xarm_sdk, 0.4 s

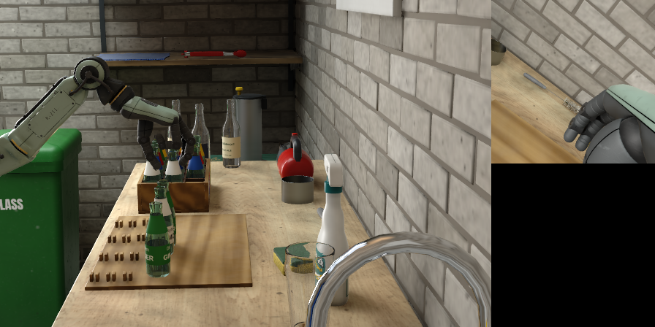R 287 -508 1096, 6 -17 -98, 32 -93 18, 41, tips 19 26 149, 30 86 150, 8 86 150, -14 49 79. Base. Camera -1303 -1178 1466, 93 29 -22, 29 -96 -1
arm.set_servo_cartesian([286.7, -507.5, 1096.4, 169.8, -0.2, 18.7])
arm.set_gripper_position(303)
arm.move_thumb(19.0, 25.7, 148.5)
arm.move_index(30.4, 85.8, 149.8)
arm.move_middle(7.6, 86.0, 149.6)
arm.move_ring(-13.7, 48.6, 79.2)
base.move(0.0, 0.0, 0.0)

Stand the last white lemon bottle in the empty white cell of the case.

arm.set_servo_cartesian([195.4, -525.9, 1096.8, 169.2, 0.4, 11.8])
arm.set_gripper_position(307)
arm.move_thumb(19.1, 25.7, 148.6)
arm.move_index(30.4, 85.9, 149.8)
arm.move_middle(7.6, 85.9, 149.7)
arm.move_ring(-13.7, 48.7, 79.3)
